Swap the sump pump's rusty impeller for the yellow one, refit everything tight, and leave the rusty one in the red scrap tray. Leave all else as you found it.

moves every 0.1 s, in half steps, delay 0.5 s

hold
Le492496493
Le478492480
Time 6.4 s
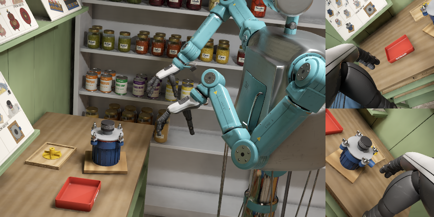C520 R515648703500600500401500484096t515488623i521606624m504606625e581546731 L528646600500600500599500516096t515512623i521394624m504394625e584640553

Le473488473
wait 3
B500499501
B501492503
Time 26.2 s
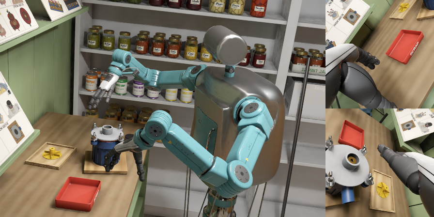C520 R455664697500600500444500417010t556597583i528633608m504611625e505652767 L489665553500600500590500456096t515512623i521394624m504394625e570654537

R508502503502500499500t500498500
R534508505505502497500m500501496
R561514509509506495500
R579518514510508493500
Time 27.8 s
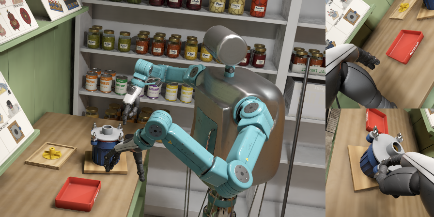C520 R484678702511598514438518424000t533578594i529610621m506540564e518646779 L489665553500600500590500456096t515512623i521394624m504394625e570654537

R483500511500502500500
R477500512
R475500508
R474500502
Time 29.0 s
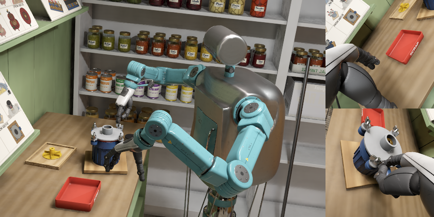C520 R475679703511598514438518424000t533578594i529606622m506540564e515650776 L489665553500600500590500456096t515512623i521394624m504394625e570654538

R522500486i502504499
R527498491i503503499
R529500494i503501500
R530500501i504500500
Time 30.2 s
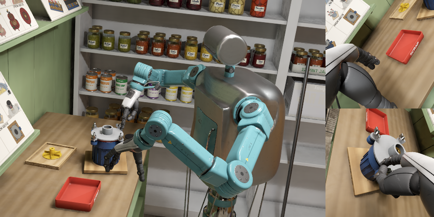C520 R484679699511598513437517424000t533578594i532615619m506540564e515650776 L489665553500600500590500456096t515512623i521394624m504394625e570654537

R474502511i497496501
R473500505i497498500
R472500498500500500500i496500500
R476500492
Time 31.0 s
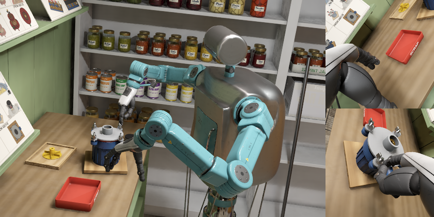C520 R478679704511598513438518423000t533578594i529604623m506540564e517647778 L489665553500600500590500456096t515512623i521394624m504394625e570654538

R508500480i501507498
R515500481i502507498
R521500485i502505498
R526500489i503504498
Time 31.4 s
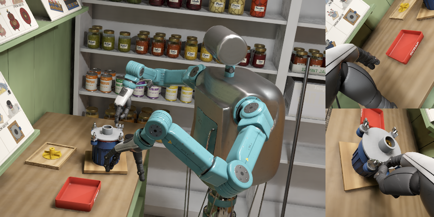C520 R474679701511598513438518424000t533578594i526605623m506540564e513651774 L489665553500600500590500456096t515512623i521394624m504394625e570654538

R529500494
R530500501
R530500505i504500500
R523500511i504499501
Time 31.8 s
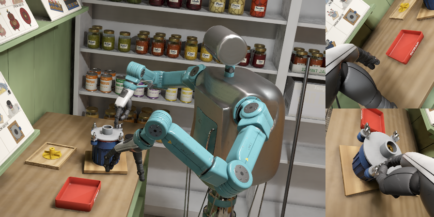C520 R477679697511598514437518424000t533578594i526611621m506540564e511653772 L489665553500600500590500456096t515512623i521394624m504394625e570654537

R517500516i504498501
R508500521i502496502
R500500522i500493503
R491500522i499494503
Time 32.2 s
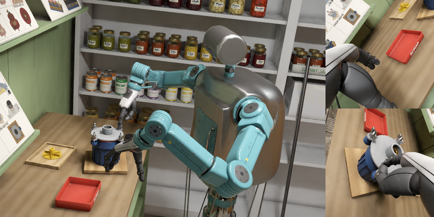C520 R482679697511599513437517424000t533578594i528616618m506540564e513652774 L489665553500600500590500456096t515512623i521394624m504394625e570654537

R486500521i498493503
R480500517i497493503
R476500510
R471500506i497495502
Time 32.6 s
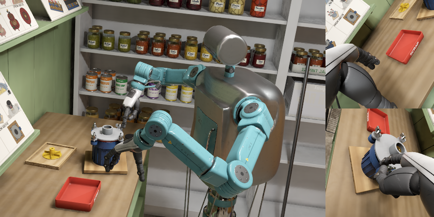C520 R484679700511598513438517424000t533578594i532615619m506540564e517648778 L489665553500600500590500456096t515512623i521394624m504394625e570654537

R473500500
R474500493i497499500
R477500489i496500500
R485500483i496502499
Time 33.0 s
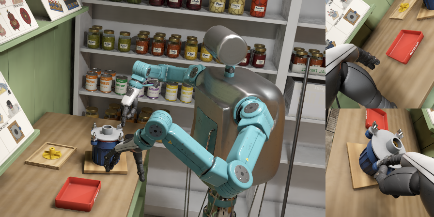C520 R481679704511598513438517423000t533578594i532608622m506540564e518646780 L489665553500600500590500456096t515512623i521394624m504394625e570654538

R492500479
R498500479i498504499
R505500479i500505498
R515500481i501506498
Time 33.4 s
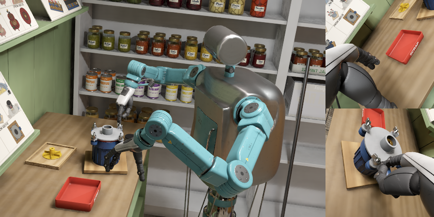C520 R475679703511598513438518423000t533578594i529602624m506540564e515649777 L489665553500600500590500456096t515512623i521394624m504394625e570654538

R520500483i502507498
R527500486i502510497
R531500491
R531500500i503504498
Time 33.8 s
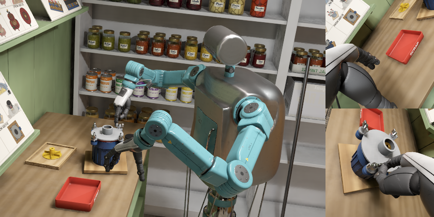C520 R475679699511598514438518424000t533578594i525603624m506540564e512653773 L489665553500600500590500456096t515512623i521394624m504394625e570654538

R530500505i504501499
R523500511i504499500
R519500515i504495502
R512500519i504494503
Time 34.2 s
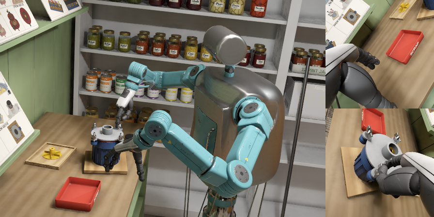C520 R479679697511598514437517424000t533578594i525614620m506540564e511653772 L489665553500600500590500456096t515512623i521394624m504394625e570654537

R504500521i503493503
R493500522i501493503
R486500521
R480500517i499495502
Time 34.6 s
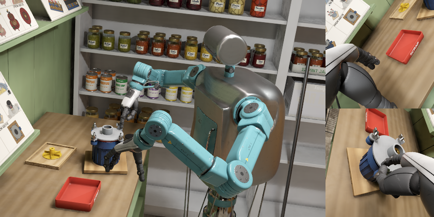C520 R484679698511598513437517424000t533578594i529617618m506540564e514650776 L489665553500600500590500456096t515512623i521394624m504394625e570654537

R478500514i498495502
R474500506
R474500502i495497501
R481502498i495500501
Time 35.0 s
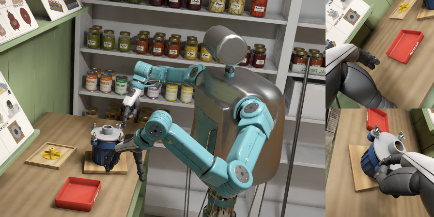C520 R483679702511598513438517423000t533578594i533612620m506540564e517647779 L489665553500600500590500456096t515512623i521394624m504394625e570654537

R493502499i497502499
Ri499503499
hold
hold
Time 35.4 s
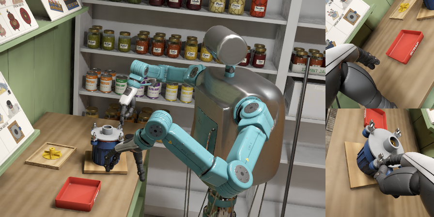C520 R478678704511598513438517423000t533578594i531607622m506540564e517647779 L489665553500600500590500456096t515512623i521394624m504394625e570654538

hold
hold
R507498501
R513492503
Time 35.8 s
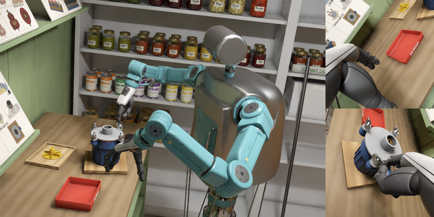C520 R477679704511598514438518424000t533578594i528609622m506540564e517647778 L489665553500600500590500456096t515512623i521394624m504394625e570654537

R510474502
R497456499
R462462488
R428480478
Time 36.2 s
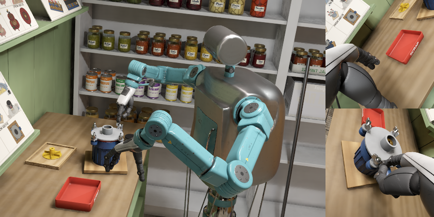C520 R478679704511598513438518424000t533578594i528609621m506540564e517647779 L489665553500600500590500456096t515512623i521394624m504394625e570654537

R411498471
R414508472
R438522480
R464532491
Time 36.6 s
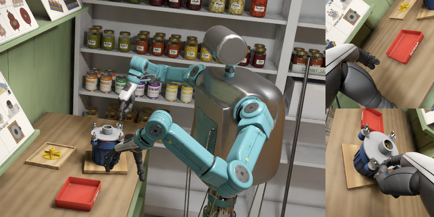C520 R476672703511599513438517424000t533578594i528609621m506540564e513648776 L489665553500600500590500456096t515512623i521394624m504394625e570654538

R485536497
R496534500
R500522500
hold
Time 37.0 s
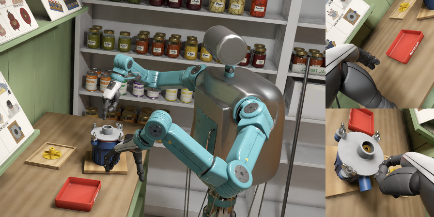C520 R460672699512598513438518424000t533578594i528609621m506540564e504653766 L489665553500600500590500456096t515512623i521394624m504394625e570654537

hold
hold
R493500508
R485500514
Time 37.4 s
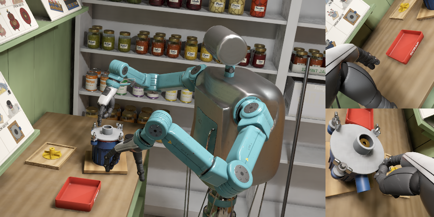C520 R457679698511598514438518424000t533578594i528609621m506540564e504656764 L489665553500600500590500456096t515512623i521394624m504394625e570654537

R478500514
R475500508
R475500499
R473500496i499502499
R476500492
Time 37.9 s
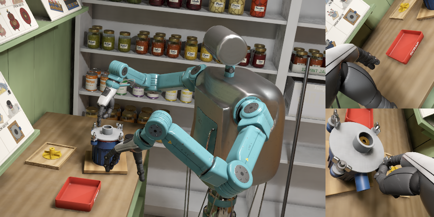C520 R456680699511598514438518424000t533578594i528609621m506540564e504655764 L489665553500600500590500456096t515512623i521394624m504394625e570654537

R480500488i499504499
R486500482
R494500479i499505499
R502500477i500505498
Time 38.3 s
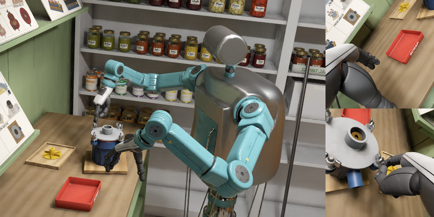C520 R451680700511598514438518423000t533578594i529607622m506540564e502655762 L489665553500600500590500456096t515512623i521394624m504394625e570654538

R510498479
R518498482i501504498
R521498485
R526500489i503502499
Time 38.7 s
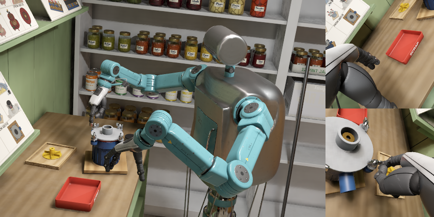C520 R448680698511598514438518424000t533578594i528608622m506540564e500656759 L489665553500600500590500456096t515512623i521394624m504394625e570654538

R529500494
R529500503
R527500509i503498501
R521500514
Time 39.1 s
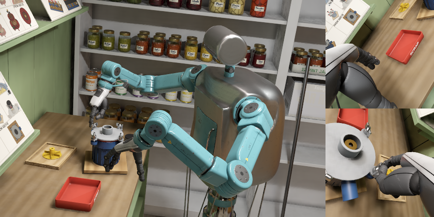C520 R450679694511598514437518424000t533578594i526611621m506540564e499657757 L489665553500600500590500456096t515512623i521394624m504394625e570654537

R514500518i502496502
R505500520i501495502
R497500521i499495502
R490500521i498495502
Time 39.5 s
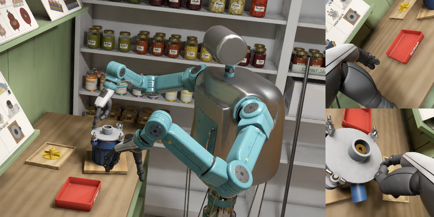C520 R456679693511598513438517424000t533578594i529615619m506540564e501657760 L489665553500600500590500456096t515512623i521394624m504394625e570654537

R483500520i497494502
R479500515i497494502
R474500511
R473500505i497498501
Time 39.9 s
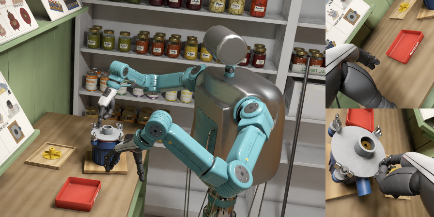C520 R458679697511598513438517423000t533578594i532613620m506540564e504656763 L489665553500600500590500456096t515512623i521394624m504394625e570654537

R472500498i497499500
R476500492i496501500
R479500486i497502499
R486500482
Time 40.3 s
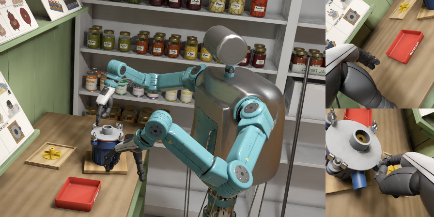C520 R454679700511598513438517423000t533578594i531606622m506540564e504655764 L489665553500600500590500456096t515512623i521394624m504394625e570654538

R494500479i499504499
R501500479i500505499
R508500480i501506498
R515500481i502507498
